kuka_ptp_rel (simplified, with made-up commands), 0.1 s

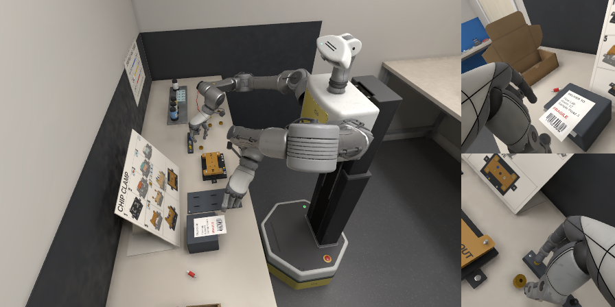R joints 43 58 -31 110 -123 76 -149, 601 -212 72, 0 0 -100, 95 31 0, 20, tips 14 25 135, 17 76 135, 7 47 80, -11 43 71. L joints 118 64 -116 129 -112 90 -24, 524 278 163, 31 2 -95, -40 -90 -16, 34, tips 14 -16 125, 16 -86 127, 7 -47 80, -11 -43 71. Torso joints 727. Base. Camera 571 818 891, -9 -73 -67, -99 14 -2

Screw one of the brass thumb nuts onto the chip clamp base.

R: PTP_REL {A1 -0.78, A2 -0.17, A3 -0.40, A4 -0.11, A5 -0.72, A6 -0.88, A7 -0.05}
R: GRIP(20.5)
L: GRIP(34.1)
